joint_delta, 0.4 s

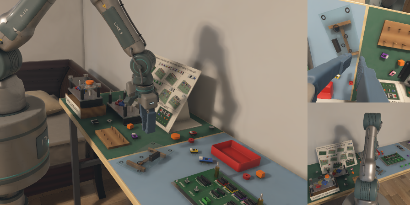R joints 9 34 112 11 29 -35, 553 -58 902, 10 8 -99, -30 95 4, 20. Torso joints 199. Base. Camera 467 -1031 1363, 10 93 -35, 99 -9 5

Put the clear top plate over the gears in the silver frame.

R583543433533561108500 B500500500
